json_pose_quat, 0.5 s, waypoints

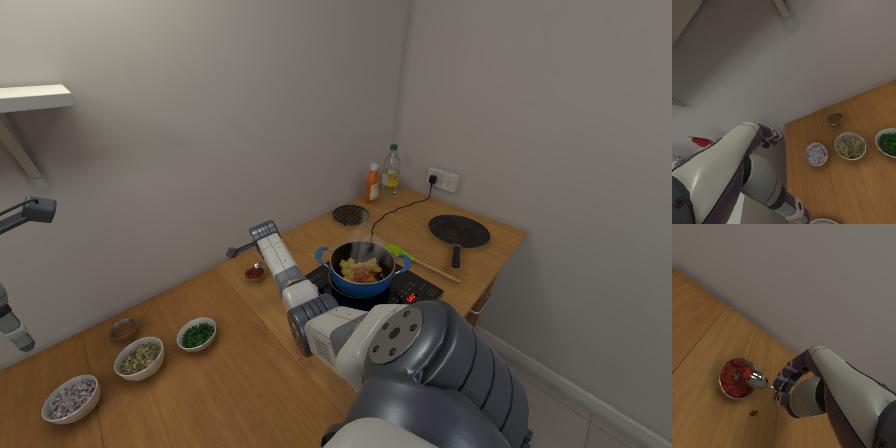R 642 -626 875, -1 -21 -98, 83 -54 11, 2, tips 15 39 125, 24 55 125, 6 55 126, -11 43 57, -22 41 52. L 619 -83 1167, 0 0 -100, -100 0 0, 96, tips 15 12 123, 21 -106 124, 4 -106 125, -13 -107 122, -28 -104 102. Base. Head -63 33. Camera 91 -79 1498, 38 -75 -55, -89 -46 0
{"right": {"position": [0.642, -0.626, 0.875], "rotation": [0.090, 0.877, 0.470, -0.056], "gripper": 0.002, "thumb": [0.015, 0.039, 0.125], "index": [0.024, 0.055, 0.125], "middle": [0.006, 0.055, 0.126], "ring": [-0.011, 0.043, 0.057], "little": [-0.022, 0.041, 0.052]}, "left": {"position": [0.619, -0.083, 1.167], "rotation": [0.000, 0.708, -0.707, 0.000], "gripper": 0.096, "thumb": [0.015, 0.012, 0.123], "index": [0.021, -0.106, 0.124], "middle": [0.004, -0.106, 0.125], "ring": [-0.013, -0.107, 0.122], "little": [-0.028, -0.104, 0.102]}, "base": [0.000, 0.000, 0.000], "head": [-1.098, 0.577]}

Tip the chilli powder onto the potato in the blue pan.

{"right": {"position": [0.639, -0.623, 0.891], "rotation": [0.177, 0.842, 0.462, -0.217], "gripper": 0.000, "thumb": [0.015, 0.048, 0.122], "index": [0.023, 0.052, 0.124], "middle": [0.005, 0.050, 0.123], "little": [-0.021, 0.041, 0.052]}}
